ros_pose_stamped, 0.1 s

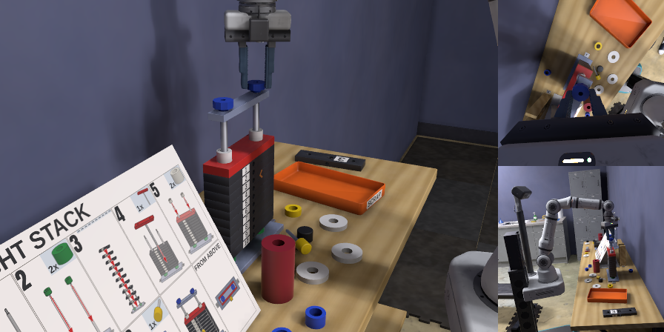R 532 -140 1139, 1 1 -100, -96 -27 -1, 31. Camera 347 801 1378, 19 -90 -39, -98 -21 0
pose: {position: {x: 0.5316, y: -0.1396, z: 1.1394}, orientation: {x: -0.798, y: 0.602, z: -0.002, w: 0.006}}
gripper: {position: 0.0313}

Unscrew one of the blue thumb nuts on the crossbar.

pose: {position: {x: 0.5271, y: -0.1422, z: 1.1416}, orientation: {x: -0.791, y: 0.611, z: -0.001, w: -0.004}}
gripper: {position: 0.0423}
